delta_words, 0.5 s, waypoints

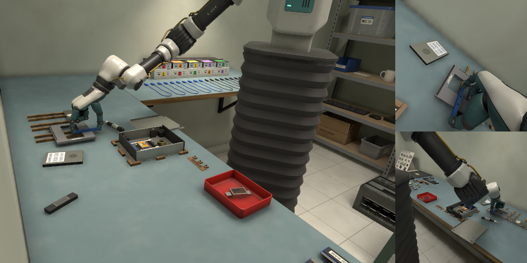R -336 399 873, -2 100 -1, -82 -2 -57, 45, tips 15 7 124, 15 89 125, 7 44 66, -10 40 59, -21 40 54. Base. Camera 1226, 4 40 92, 100 -9 0

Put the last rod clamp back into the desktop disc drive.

R up 40 away 1 close 15t500513500i501488500m500501497r499502498l500501498 B500500500
